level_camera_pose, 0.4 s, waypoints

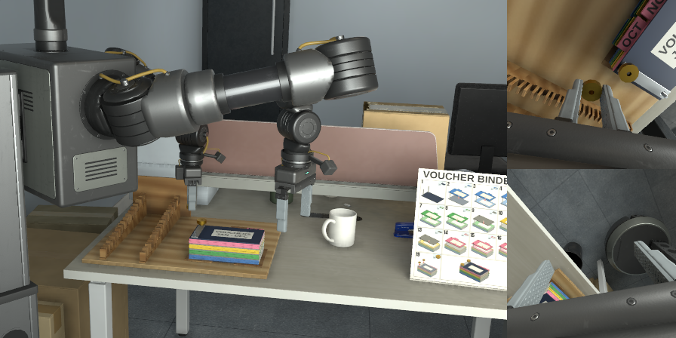R 104 495 1403, 0 100 0, -48 0 -88, 110. L -159 614 1834, 0 100 0, 18 0 -98, 25. Base. Camera 1489, 1 27 96, 100 -3 0
R526624601500600500452500412110 L460653709500600500518500402025 B500500500

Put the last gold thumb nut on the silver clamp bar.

L462653701500600500584500445015
